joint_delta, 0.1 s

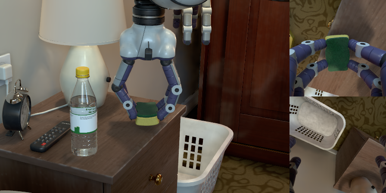R joints 110 14 -86 88 -75 98 142, 675 0 204, 0 0 -100, -39 92 0, 202, tips 29 -117 235, 29 116 235, -29 116 235, -29 -116 235. L joints 122 46 -120 103 -73 77 68, 703 365 58, 0 0 -100, 95 31 0, 48, tips 29 35 235, 29 -39 235, -29 -37 235, -29 38 235. Torso joints 310. Camera 328 1542 545, 29 -89 -35, -95 -32 2

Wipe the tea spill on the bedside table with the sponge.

L498464506504508491535485t500498499i500504499m500504499r500496499
